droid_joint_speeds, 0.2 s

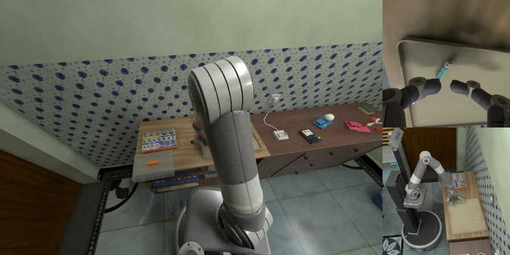R joints -43 26 -25 133 -27 20 16, 482 70 904, 22 -23 -95, 92 36 12, 14, tips 0 -21 158, 30 123 158, 0 17 160, -30 124 157. Torso joints 788. Base. Camera 16 162 1651, 62 4 -78, 7 -100 0

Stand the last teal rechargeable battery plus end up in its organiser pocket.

[-0.28, 0.17, -0.16, -0.20, -0.05, 0.44, 0.60, 0.91, 0.000, 0.000, 0.000, 0.000, 0.000, 0.000, 0.000, 0.000, 0.000, 0.000, 0.000, 0.000, 0.000, 0.000, 0.000, 0.00]
